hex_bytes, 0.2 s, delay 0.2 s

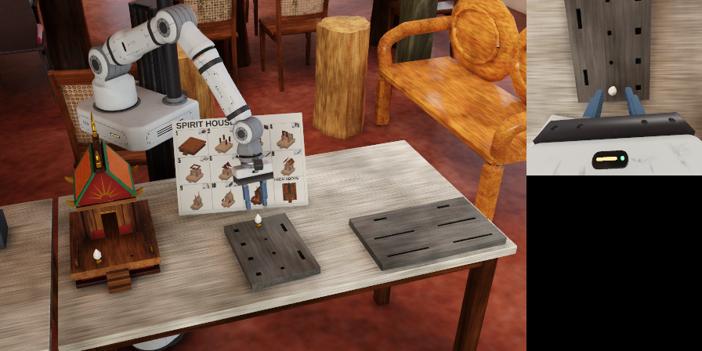R -40 995 1468, 8 97 -23, -93 0 -35, 40. Base. Camera 1105, -1 52 85, 100 2 0

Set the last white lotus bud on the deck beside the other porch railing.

7FD7FD80D800800800A2F800800800
